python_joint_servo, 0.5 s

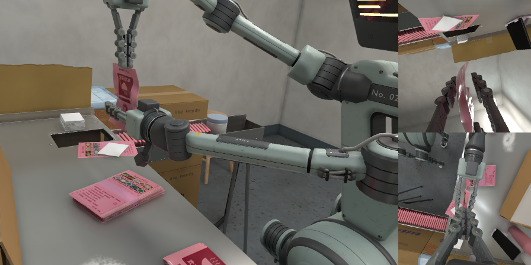R joints 123 43 -102 59 105 -112 -76, 613 -370 1019, 0 0 -100, 100 3 0, 2. L joints 82 -10 -92 50 3 26 -101, 616 -395 904, 7 -100 -1, 100 7 0, 36. Torso joints 234. Camera 891 308 1121, -56 -76 -34, -82 56 9
right.servo_j([2.143, 0.752, -1.777, 1.027, 1.835, -1.947, -1.319])
right.gripper.move(0.002)
left.servo_j([1.424, -0.177, -1.600, 0.870, 0.057, 0.456, -1.761])
left.gripper.move(0.036)
torso.move(0.234)

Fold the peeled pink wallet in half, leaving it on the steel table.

right.gripper.move(0.000)
left.servo_j([1.399, -0.137, -1.594, 0.907, 0.048, 0.458, -1.779])
left.gripper.move(0.046)
